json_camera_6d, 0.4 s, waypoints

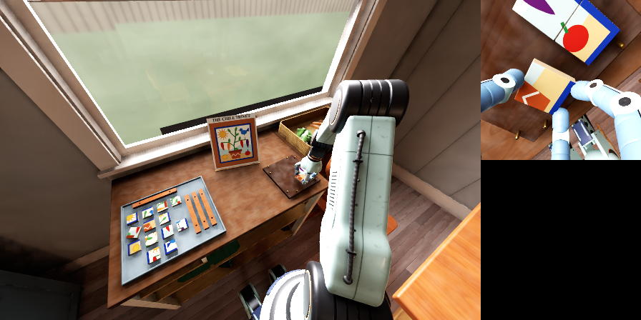R 331 97 824, 0 71 70, 60 56 -57, 42, tips 0 -47 147, 17 10 148, -18 10 148. Base. Camera 717, 0 -69 -72
{"arm": {"position": [0.331, 0.097, 0.824], "rotation": [0.801, -0.417, 0.430, 0.599, 0.562, -0.571], "gripper": 0.042, "thumb": [0.000, -0.047, 0.147], "index": [0.017, 0.010, 0.148], "middle": [-0.018, 0.010, 0.148]}, "base": [0.000, 0.000, 0.000]}

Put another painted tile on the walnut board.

{"arm": {"position": [0.345, 0.097, 0.826], "rotation": [0.865, -0.352, 0.357, 0.501, 0.604, -0.620], "gripper": 0.028, "thumb": [0.000, -0.043, 0.146], "index": [0.017, 0.007, 0.147], "middle": [-0.017, 0.007, 0.147]}, "base": [0.000, 0.000, 0.000]}
